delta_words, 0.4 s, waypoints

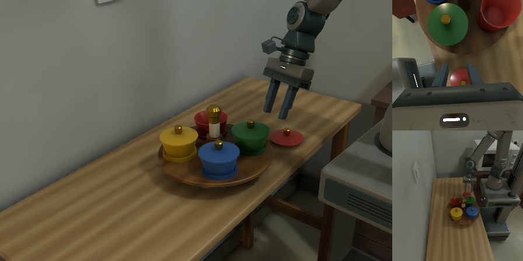R 172 465 926, -31 92 -23, -60 0 80, 40. Camera 574, -2 48 88, 100 5 0

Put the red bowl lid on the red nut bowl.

R right 44 down 41 away 49 ccw 17
